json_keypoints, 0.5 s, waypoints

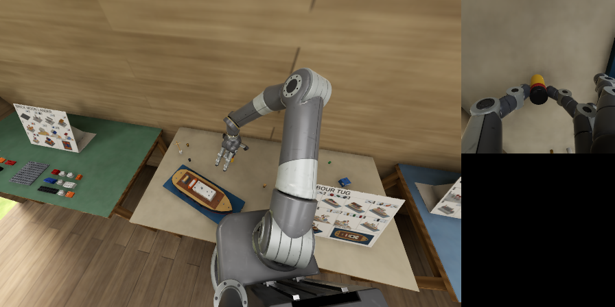R 578 77 88, -3 4 -100, -72 69 5, 24, tips 0 -25 176, 30 103 173, 0 23 178, -30 103 173. Base. Camera 12 148 926, 57 -7 -82, -12 -99 0
{"arm": {"points": [581.6, 72.2, 207.5, 593.8, 61.2, 86.6, 562.1, 91.9, 88.7], "thumb": [0.0, -24.6, 175.6], "index": [30.3, 102.7, 172.9], "middle": [0.0, 22.9, 177.6], "ring": [-30.3, 102.9, 172.9]}, "base": [0.0, 0.0, 0.000]}

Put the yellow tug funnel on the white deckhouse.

{"arm": {"points": [581.1, 72.0, 219.8, 587.8, 66.0, 99.2, 566.6, 86.5, 100.6], "thumb": [0.0, -11.0, 171.2], "index": [30.3, 98.9, 175.1], "middle": [0.0, 1.8, 170.1], "ring": [-30.3, 99.0, 175.2]}}
